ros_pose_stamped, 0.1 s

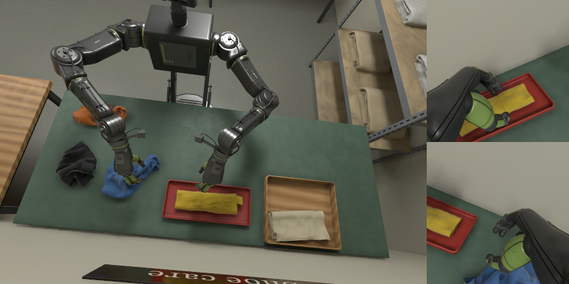R 644 -75 173, 8 33 -94, 100 -2 8, 42, tips 15 18 124, 24 75 125, 7 75 125, -10 40 66, -21 39 60. L 644 165 184, 8 -35 -93, -100 1 -9, 42, tips 15 -18 124, 23 -75 125, 6 -75 125, -10 -41 66, -21 -39 59. Base. Camera 780 164 1005, -34 4 -94, -9 99 8
right_pose: {position: {x: 0.6436, y: -0.0752, z: 0.1732}, orientation: {x: -0.699, y: -0.694, z: -0.147, w: 0.092}}
right_gripper: {position: 0.0421}
right_thumb: {thumb_x: 0.0152, thumb_y: 0.0182, thumb_z: 0.1243}
right_index: {index_x: 0.0235, index_y: 0.0751, index_z: 0.1252}
right_middle: {middle_x: 0.0065, middle_y: 0.0754, middle_z: 0.1251}
right_ring: {ring_x: -0.0096, ring_y: 0.0403, ring_z: 0.0661}
right_little: {little_x: -0.0209, little_y: 0.0394, little_z: 0.0597}
left_pose: {position: {x: 0.6437, y: 0.1651, z: 0.1842}, orientation: {x: 0.685, y: -0.704, z: 0.158, w: 0.095}}
left_gripper: {position: 0.0421}
left_thumb: {thumb_x: 0.0151, thumb_y: -0.0181, thumb_z: 0.1244}
left_index: {index_x: 0.0233, index_y: -0.0753, index_z: 0.1254}
left_middle: {middle_x: 0.0063, middle_y: -0.0752, middle_z: 0.1252}
left_ring: {ring_x: -0.0096, ring_y: -0.0406, ring_z: 0.0656}
left_little: {little_x: -0.0215, little_y: -0.0393, little_z: 0.0595}
base: {forward: 0.0000, left: 0.0000, turn_left: 0.000}

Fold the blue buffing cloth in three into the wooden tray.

right_pose: {position: {x: 0.6393, y: -0.0721, z: 0.1632}, orientation: {x: -0.715, y: -0.681, z: -0.136, w: 0.079}}
right_gripper: {position: 0.0340}
right_thumb: {thumb_x: 0.0152, thumb_y: 0.0252, thumb_z: 0.1238}
right_index: {index_x: 0.0235, index_y: 0.0711, index_z: 0.1252}
right_middle: {middle_x: 0.0065, middle_y: 0.0714, middle_z: 0.1246}
right_ring: {ring_x: -0.0097, ring_y: 0.0405, ring_z: 0.0655}
right_little: {little_x: -0.0216, little_y: 0.0393, little_z: 0.0598}
left_pose: {position: {x: 0.6364, y: 0.1708, z: 0.1861}, orientation: {x: 0.686, y: -0.699, z: 0.168, w: 0.113}}
left_gripper: {position: 0.0510}
left_thumb: {thumb_x: 0.0151, thumb_y: -0.0131, thumb_z: 0.1244}
left_index: {index_x: 0.0233, index_y: -0.0803, index_z: 0.1254}
left_middle: {middle_x: 0.0063, middle_y: -0.0802, middle_z: 0.1252}
left_little: {little_x: -0.0218, little_y: -0.0396, little_z: 0.0589}
base: {forward: -0.0001, left: -0.0001, turn_left: 0.000}
